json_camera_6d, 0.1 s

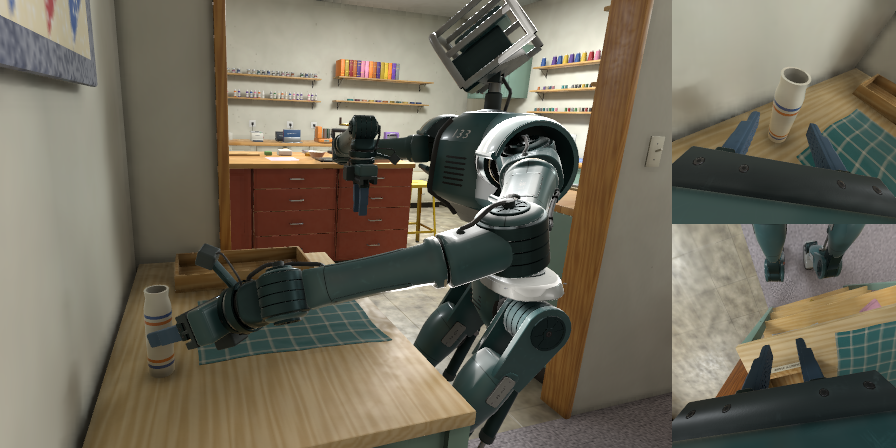R 63 -39 1131, -3 97 25, 27 24 -93, 33. L -238 155 645, -82 31 48, 43 -20 88, 66. Base. Camera 1245, 4 -97 -25
{"right": {"position": [0.063, -0.039, 1.131], "rotation": [0.962, -0.040, 0.271, 0.272, 0.244, -0.931], "gripper": 0.033}, "left": {"position": [-0.238, 0.155, 0.645], "rotation": [-0.369, -0.929, -0.030, 0.434, -0.201, 0.878], "gripper": 0.066}, "base": [0.000, 0.000, 0.000]}

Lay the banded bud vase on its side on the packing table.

{"right": {"position": [0.063, -0.039, 1.131], "rotation": [0.962, -0.041, 0.271, 0.272, 0.244, -0.931], "gripper": 0.033}, "left": {"position": [-0.265, 0.164, 0.660], "rotation": [-0.367, -0.930, -0.026, 0.432, -0.195, 0.880], "gripper": 0.066}, "base": [0.000, 0.000, 0.000]}
